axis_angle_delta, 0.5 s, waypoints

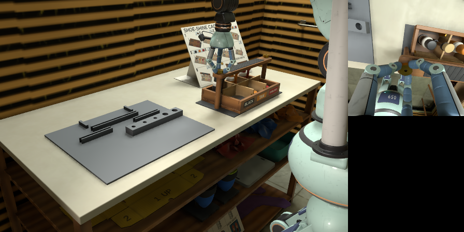R 436 -56 167, -1 1 -100, -34 -94 0, 22, tips 0 -19 144, 18 5 143, -14 13 144. Base. Camera -284 920 527, 64 -64 -43, -70 -71 2

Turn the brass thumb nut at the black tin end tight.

position: -0.1 0.0 0.3; rotation: -0.05 0.05 1.00 1.3; gripper: 2.3; thumb: 0.0 -0.1 0.0; index: 0.1 0.1 0.0; middle: -0.2 0.0 0.0
base: 0.0 0.0 0.0
